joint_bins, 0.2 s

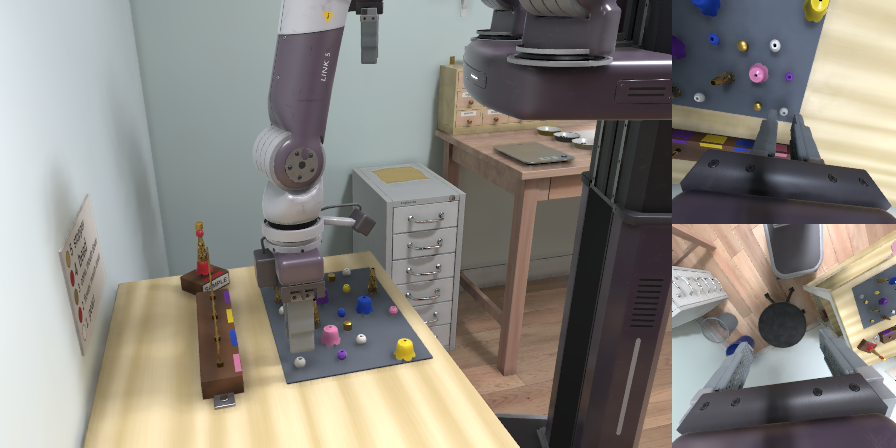R joints -11 3 13 130 0 34 11, 321 -138 331, 0 0 -100, 0 100 0, 94. L joints 33 57 27 83 -1 14 -13, 389 403 51, -1 0 -100, -33 94 0, 22. Torso joints 835. Base. Camera 285 980 431, 9 -92 -37, -100 -9 -2

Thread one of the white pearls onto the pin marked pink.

128 128 128 128 128 128 128 255 128 139 128 120 128 126 128 59 128 128 128 128
